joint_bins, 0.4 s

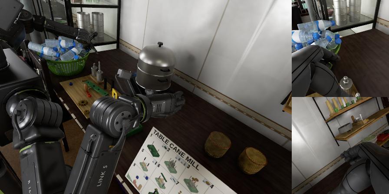R joints 137 123 -81 136 81 -67 92, 340 -441 496, 81 48 -33, 53 -84 10, 81, tips 13 -10 103, 18 89 104, 3 90 105, -11 90 102, -24 88 86. L joints 120 49 -127 95 57 -74 145, 638 355 294, 56 -9 -82, -15 -99 0, 81, tips 13 10 103, 18 -89 104, 3 -90 105, -11 -90 102, -24 -88 86. Torso joints 683. Base. Camera -3 -618 752, 66 46 -59, 65 -75 14

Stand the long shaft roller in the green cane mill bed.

128 128 128 128 128 128 128 255 128 128 128 128 128 128 128 128 128 128 128 128 128 128 128 116 128 126 129 117 133 139 243 128 125 129 128 132 129 128 132 128 128 132 128 128 130 130 128 128 128 128
